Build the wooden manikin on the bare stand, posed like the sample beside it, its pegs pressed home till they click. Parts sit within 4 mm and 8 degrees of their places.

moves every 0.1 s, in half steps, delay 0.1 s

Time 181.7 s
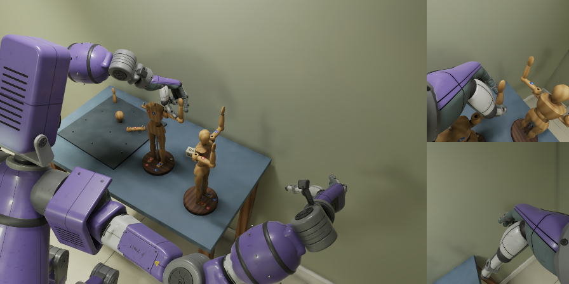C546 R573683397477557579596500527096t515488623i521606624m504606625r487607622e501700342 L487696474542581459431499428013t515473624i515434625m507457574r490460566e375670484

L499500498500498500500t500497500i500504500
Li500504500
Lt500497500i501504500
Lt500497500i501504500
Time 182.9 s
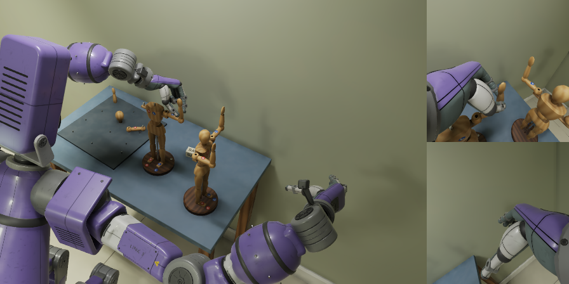C546 R573683397477557579596500527096t515488623i521606624m504606625r487607622e501700342 L487696474541581457428499430004t516468624i516441625m507456570r490460562e375672485

L501500502497508499500m500500497r500500497
hold
Lm500500497r500499497
hold
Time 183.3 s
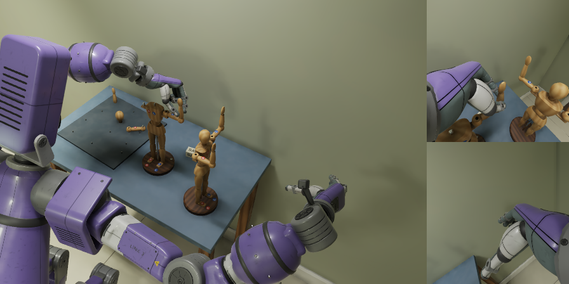C546 R573683397477557579596500527096t515488623i521606624m504606625r487607622e501700342 L487696474539580454425498434004t516467624i516441625m507456567r490460559e375674485

Lm500500497r500499498
L502500499501506502500
L503500501501510502500t501491497i501509497r500499499
L503502501t500497499i500503499m500500501r500500501e502504499
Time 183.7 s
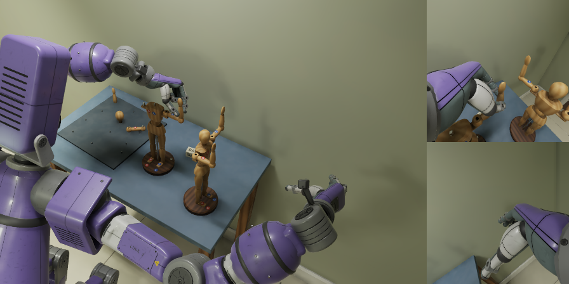C546 R573683397477557579596500527096t515488623i521606624m504606625r487607622e501700342 L487696474537580453423498437004t516467624i516441625m507456564r490458557e376675485

L500504500t500501500i500499500e497496499
L499506498t500501500
L500508500t500502500i500498500
Lt500502500i500498500
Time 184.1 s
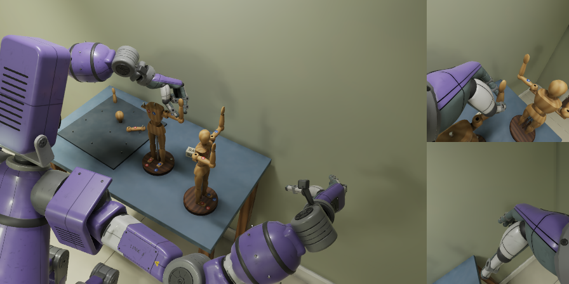C546 R573683397477557579596500527096t515488623i521606624m504606625r487607622e501700342 L487697474536580452422498437007t516470624i516439625m507456565r490458558e376675485

Lt500505500i500494500m500500502r500501501
Li499494500r500501504
Lt499504500i499495500m500502504r500501506
Li499497500m499500506r500501506
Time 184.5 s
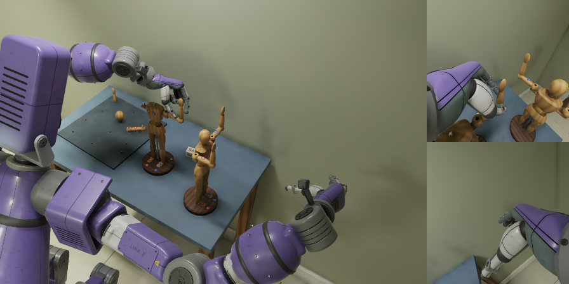C546 R573683397477557579596500527096t515488623i521606624m504606625r487607622e501700342 L487697474536580452422498437014t516474624i516434625m507456567r490460560e376675485

Lm500500503r500500504
Lm500500502
L499500498500496500500m500500502r500500501
L497498499502488499500
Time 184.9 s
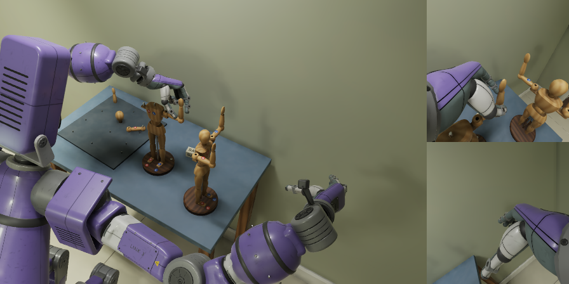C546 R573683397477557579596500527096t515488623i521606624m504606625r487607622e501700342 L487697474536580452422498437016t515475624i515431625m507457571r490460565e376675485

L497494497502480499500m500500502
L497492497502476499500t500499500i500501500m500499502e493476492
L497496499502480499500t500497500i500503500e496486495
L499496498502486499500
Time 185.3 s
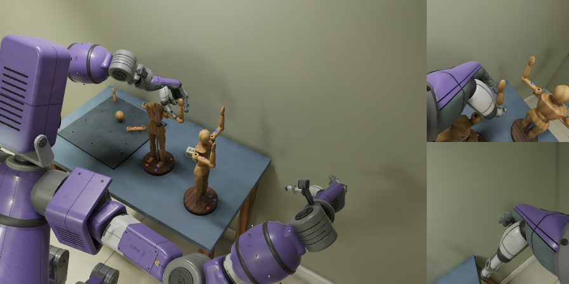C546 R573683397477557579596500527096t515488623i521606624m504606625r487607622e501700342 L487696474544580460433499426015t515474624i515432625m507457574r490460566e374670484

L500498500502492499500t500497500i500503500
Lt500497500i500503500
Li500503500
Lt500497500i500504500
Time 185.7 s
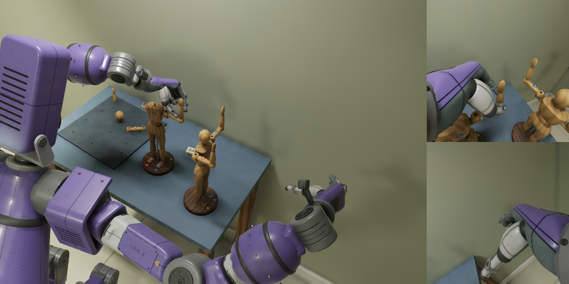C546 R573683397477557579596500527096t515488623i521606624m504606625r487607622e501700342 L487696474545581462436500423010t515471624i515435625m507456574r490460566e374669483

Li500504500
Lt500497500i500504500
Li501504500
Lt500501500i500501500
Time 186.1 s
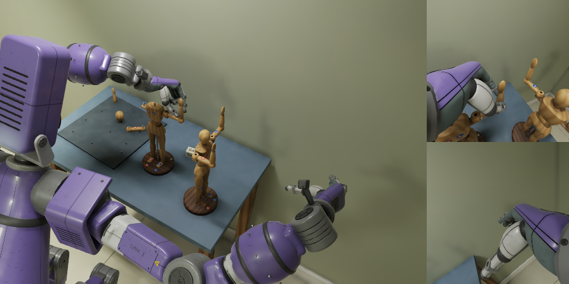C546 R573683397477557579596500527096t515488623i521606624m504606625r487607622e501700342 L487696474545581462436500423006t515469624i515439625m506456574r490460566e374669483

Lt500496499i501505498m500500499
L500500500500508500500t501490497i501510496m500500497r500500497
L503500501500518500500t501486496i502512496
L503500503500522500500m500500497r500500497
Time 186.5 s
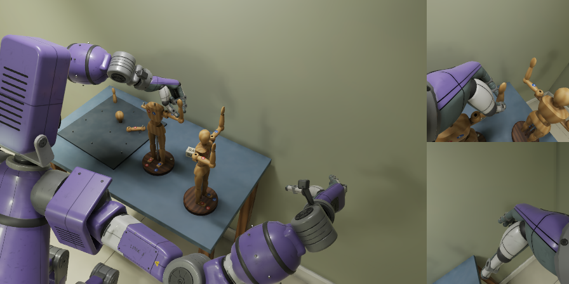C546 R573683397477557579596500527096t515488623i521606624m504606625r487607622e501700342 L487696474543581459431500428004t515468624i516441624m507456572r490460563e375671484

L503500501500522500500m500500497r500500497
L500500500500522500500i502511496m500500497
L501500502500522500500m500500497r500500497
L503500501500522500500m500500497r500500497
